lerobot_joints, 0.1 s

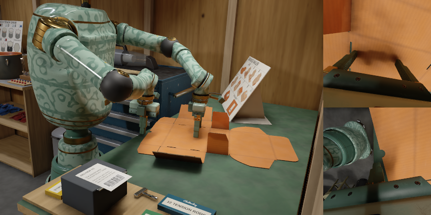R joints 73 25 -97 116 98 -103 39, 330 -64 16, -5 -1 -100, 100 -5 -5, 0. L joints 88 2 -109 57 117 -82 80, 544 13 18, -2 -2 -100, 1 -100 2, 110. Torso joints 327. Base. Camera 636 -1110 450, -21 93 -29, 97 23 3
{"right_j1.pos": 72.9, "right_j2.pos": 25.3, "right_j3.pos": -96.5, "right_j4.pos": 116.4, "right_j5.pos": 98.0, "right_j6.pos": -103.5, "right_j7.pos": 38.5, "right_grip.pos": 0, "left_j1.pos": 88.2, "left_j2.pos": 1.9, "left_j3.pos": -108.7, "left_j4.pos": 57.3, "left_j5.pos": 117.1, "left_j6.pos": -81.5, "left_j7.pos": 80.0, "left_grip.pos": 100, "t1.pos": 327.5, "forward.pos": 0.0, "left.pos": 0.0, "turn_left.pos": 0.0}

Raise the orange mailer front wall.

{"right_j1.pos": 71.7, "right_j2.pos": 25.4, "right_j3.pos": -96.6, "right_j4.pos": 115.4, "right_j5.pos": 96.5, "right_j6.pos": -102.6, "right_j7.pos": 37.5, "right_grip.pos": 0, "left_j1.pos": 87.2, "left_j2.pos": 1.5, "left_j3.pos": -108.7, "left_j4.pos": 56.1, "left_j5.pos": 116.4, "left_j6.pos": -80.8, "left_j7.pos": 79.1, "left_grip.pos": 100, "t1.pos": 327.4, "forward.pos": 0.0, "left.pos": 0.1, "turn_left.pos": 0.0}
